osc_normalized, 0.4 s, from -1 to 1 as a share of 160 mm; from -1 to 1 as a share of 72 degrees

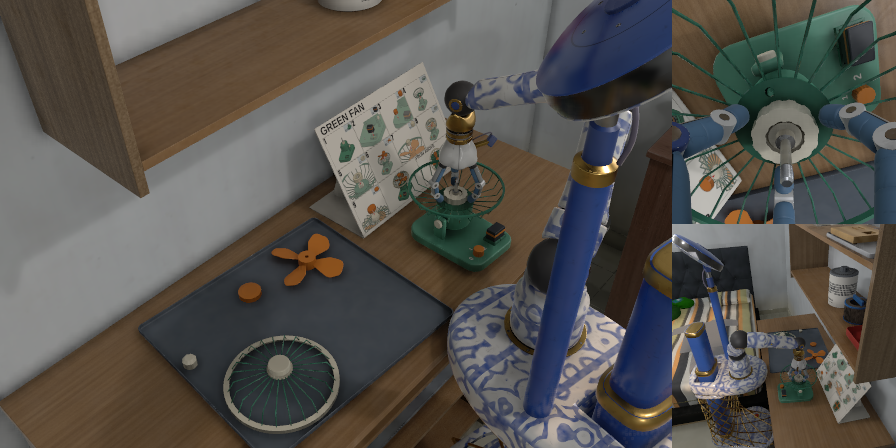R 450 -111 139, -2 0 -100, -76 65 1, 65, tips 0 -40 146, 35 20 147, -35 20 147. Base. Camera -499 849 1190, 64 -41 -65, -58 -82 -4

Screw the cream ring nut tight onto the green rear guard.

[-0.002, 0.000, 0.000, -0.001, -0.001, 0.002, 0.28, 0.000, 0.032, 0.006, -0.029, -0.019, 0.000, 0.039, -0.021, 0.000, 0.000, 0.000, 0.000]
